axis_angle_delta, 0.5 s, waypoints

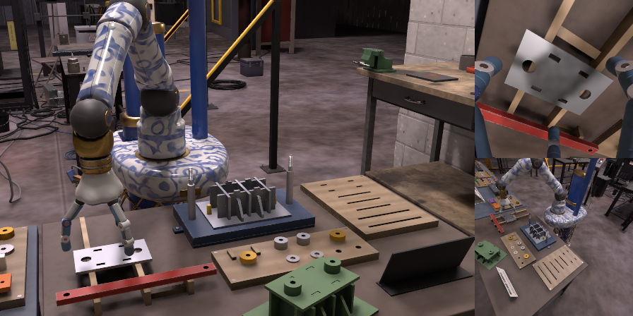R 513 -218 897, 0 2 -100, 0 100 2, 134, tips 0 -75 147, 65 38 146, -65 37 146. Base. Camera 1465 -283 1388, -89 33 -33, 35 94 0

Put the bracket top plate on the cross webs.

position: 0.0 0.0 -2.0; gripper: 13.4; thumb: 0.0 0.0 0.0; index: 0.0 0.0 0.0; middle: 0.0 0.0 0.0
base: 0.0 0.0 0.0
